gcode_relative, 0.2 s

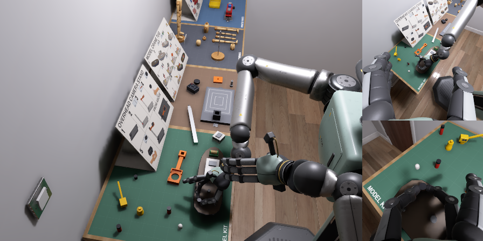R 517 72 83, 53 50 -69, 72 -69 5, 9, tips 0 -14 145, 23 91 138, 0 13 147, -23 91 138. L 390 158 460, 48 -60 -64, -83 -55 -11, 126, tips 0 76 145, 23 -74 147, 0 -74 147, -23 -74 147. Base. Camera 491 733 1188, 11 -69 -72, -98 -17 1

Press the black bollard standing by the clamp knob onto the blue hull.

T1 G91 G1 X-0.7 Y-1.4 Z-1.0 A0.0 B-0.2 C0.3 S0.0
